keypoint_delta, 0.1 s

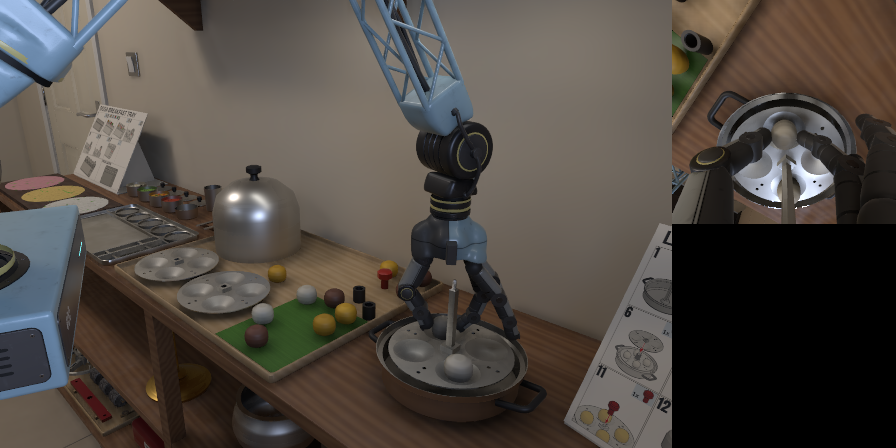R 168 428 747, 1 100 0, 99 -1 -13, 32, tips 0 -28 176, 30 100 173, 0 27 178, -30 102 173. Camera 1328, 0 34 94, 100 1 0

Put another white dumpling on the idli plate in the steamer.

R499487501493501501508501499t500495500i500504498m500505500r500503498
